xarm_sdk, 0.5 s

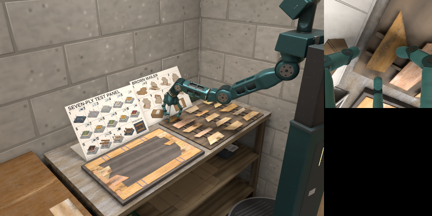R 601 347 43, 1 5 -100, -97 -25 -2, 74, tips 0 -46 152, 39 22 152, -39 22 152. Base. Camera -765 1122 867, 80 -42 -44, -48 -88 -3
arm.set_servo_cartesian([601.2, 347.0, 42.5, -178.7, 2.3, -75.4])
arm.set_gripper_position(424)
arm.move_thumb(0.0, -45.6, 152.2)
arm.move_index(38.9, 22.4, 151.9)
arm.move_middle(-38.9, 22.4, 151.9)
base.move(0.0, 0.0, 0.0)

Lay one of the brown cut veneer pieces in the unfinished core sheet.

arm.set_servo_cartesian([601.3, 347.2, 36.4, -178.7, 2.3, -75.4])
arm.set_gripper_position(425)
arm.move_thumb(0.0, -45.9, 152.2)
arm.move_index(39.3, 22.4, 152.0)
arm.move_middle(-39.3, 22.4, 152.0)
